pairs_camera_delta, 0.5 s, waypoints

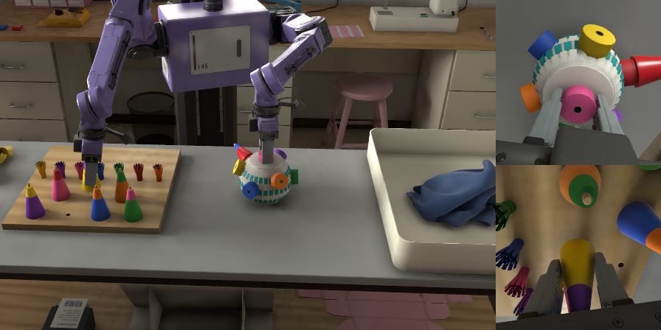R -413 29 1553, -18 85 49, 18 52 -84, 39. L 48 -28 1563, 0 85 53, -11 -53 84, 40. Base. Camera 940, 0 -85 -53

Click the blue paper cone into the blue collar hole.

R: position x=+53 y=-100 z=-31 rotation rx=-2.1 ry=+9.3 rz=-19.5 grip=-2 | L: position x=+0 y=+4 z=+3 rotation rx=+0.1 ry=+0.1 rz=+0.0 grip=-8 | base forward=+0 left=+0 turn_left=+0.0
